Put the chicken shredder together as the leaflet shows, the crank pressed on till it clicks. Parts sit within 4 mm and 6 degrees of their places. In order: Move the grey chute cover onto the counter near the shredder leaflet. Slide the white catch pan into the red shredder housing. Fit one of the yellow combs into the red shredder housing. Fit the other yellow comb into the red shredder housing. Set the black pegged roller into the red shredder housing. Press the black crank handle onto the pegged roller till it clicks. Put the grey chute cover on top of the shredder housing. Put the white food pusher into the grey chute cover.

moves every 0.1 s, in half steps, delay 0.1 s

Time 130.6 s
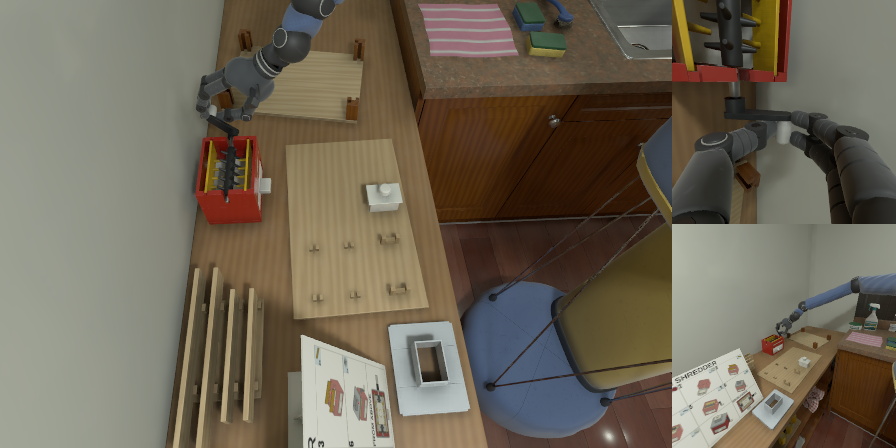C561 R432677423426567496433426495014t500481675i515517677m485518677e573575494

hold
hold
R502496494
R503496492
R503496492
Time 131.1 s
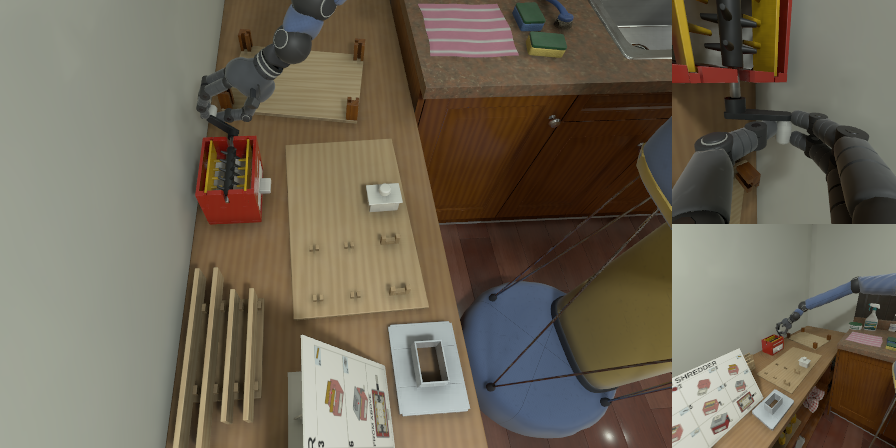C561 R432677422426567496433425495014t500481675i515517677m485518677e572575494

R503496492
R504496491
R504496491
R501496491
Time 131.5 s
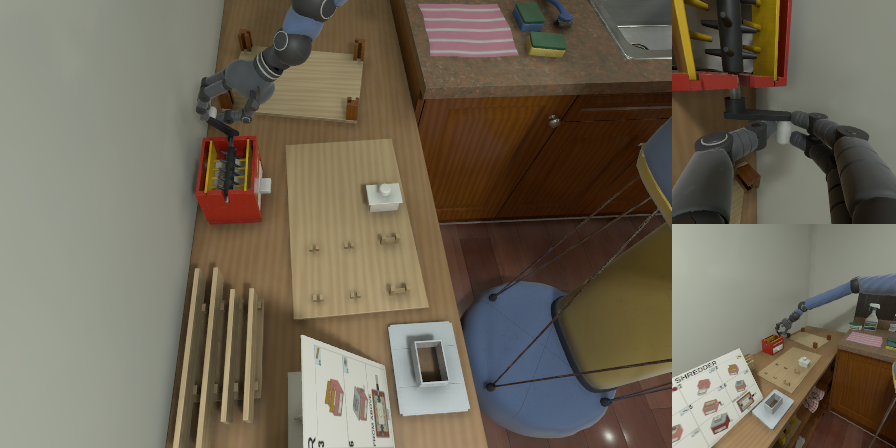C561 R432677421426567496433425495014t500481675i515517677m485518677e572575494

R501496491
R504496491
R504496491
R503496492
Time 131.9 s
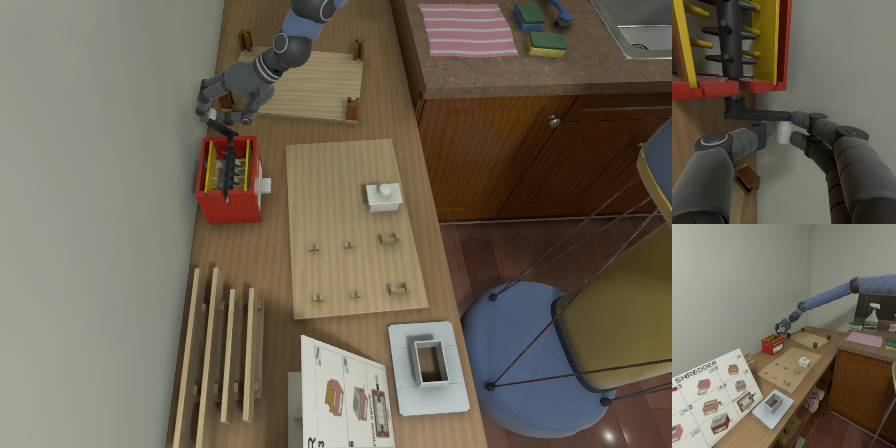C561 R432677420426567496433426495014t500481675i515517677m485518677e571575493

R503496492
R503496492
R504496491
R504496491m500477490
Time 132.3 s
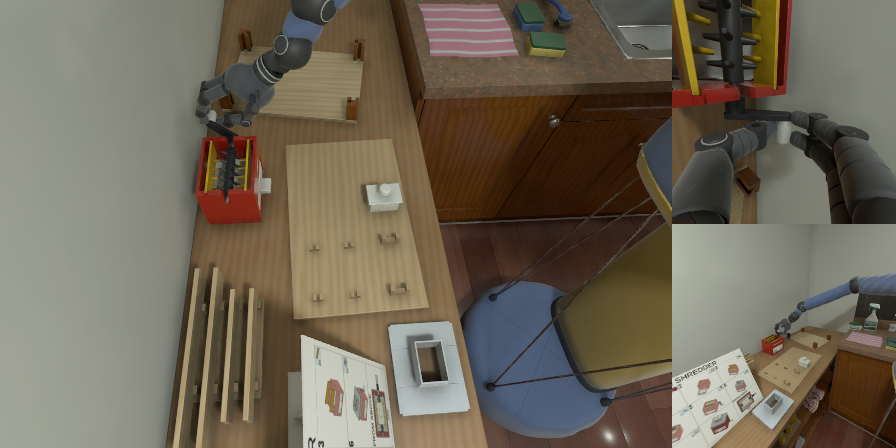C561 R432677418426567496433425495014t500481675i515517677m485518677e571575492

hold
R504496491
hold
R502496489
R503496488502498501500
